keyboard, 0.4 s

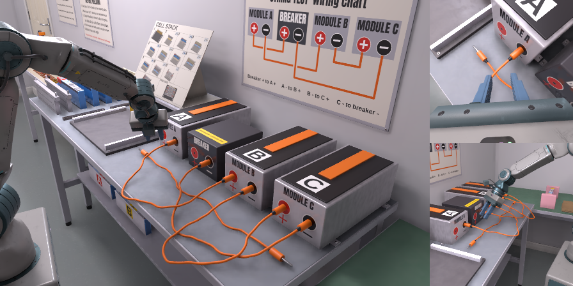R -199 481 1059, 2 82 57, 100 -5 4, 34. Camera 1451, 0 43 90, 100 0 0

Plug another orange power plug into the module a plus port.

> a33 f23 w40 q16 l1
